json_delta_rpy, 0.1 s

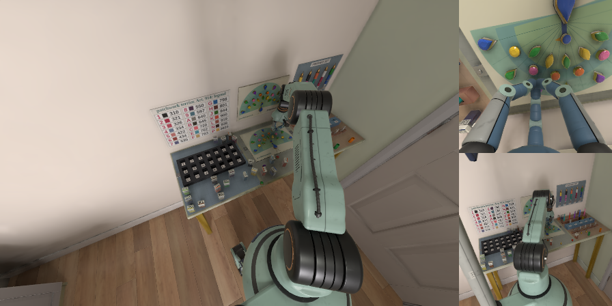R 546 -373 844, 1 0 -100, 69 72 0, 0, tips 0 -6 147, 6 4 148, -7 4 147. Base. Camera 38 180 1532, 54 -25 -81, -42 -91 0

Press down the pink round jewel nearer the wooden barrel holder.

{"arm": {"position": {"x": -3.3, "y": -0.2, "z": -3.5}, "thumb": {"thumb_x": 0.0, "thumb_y": 1.2, "thumb_z": -0.8}, "index": {"index_x": -1.1, "index_y": 0.0, "index_z": 0.0}, "middle": {"middle_x": 1.0, "middle_y": -1.0, "middle_z": 0.0}}}
